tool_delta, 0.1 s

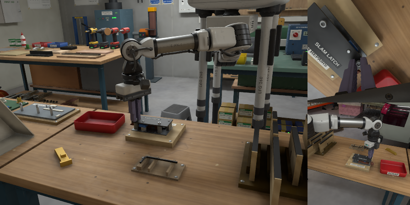R -74 340 822, 0 100 0, -74 0 -67, 8. Base. Camera 404, -1 33 94, 100 4 0

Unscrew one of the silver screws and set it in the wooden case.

R500500499499500439510 B500500500
